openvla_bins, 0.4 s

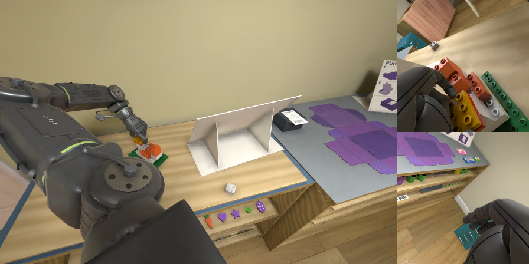R 570 246 75, 0 74 67, 82 -39 43, 81, tips 13 -10 103, 18 89 104, 3 90 105, -11 90 102, -24 88 86. L -250 38 664, 0 73 69, -84 -37 39, 27, tips 13 -15 90, 13 -70 91, 5 -38 52, -8 -36 47, -18 -35 42. Base. Head 55 42. Camera 571, 0 -74 -67

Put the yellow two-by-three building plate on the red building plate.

128 128 128 128 128 128 255 128 128 128 128 128 128 128 128 128 128 128 128 128 128 128 128 125 126 128 128 128 98 128 133 129 128 122 132 128 128 128 128 128 128 128 128 128 128 128 128 128 128
